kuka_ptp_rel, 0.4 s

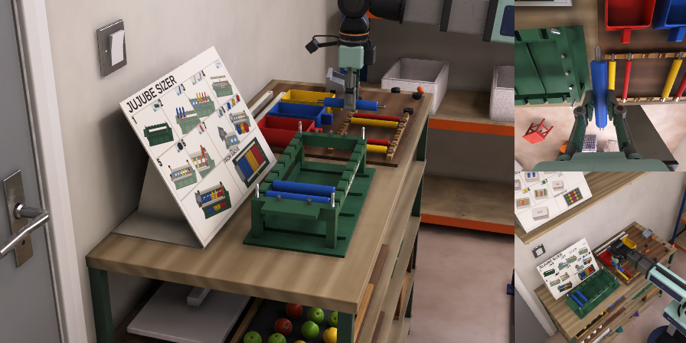R joints 85 94 67 61 0 -94 4, 101 -583 997, 0 0 -100, -100 -2 0, 20. Torso joints 690. Base. Camera 1658 -281 1526, -87 -29 -41, -32 95 -1

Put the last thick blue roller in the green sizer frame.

PTP_REL {A1 -8.70, A2 -0.07, A3 13.4, A4 13.5, A5 -0.35, A6 0.00, A7 8.22}
GRIP(0.0)
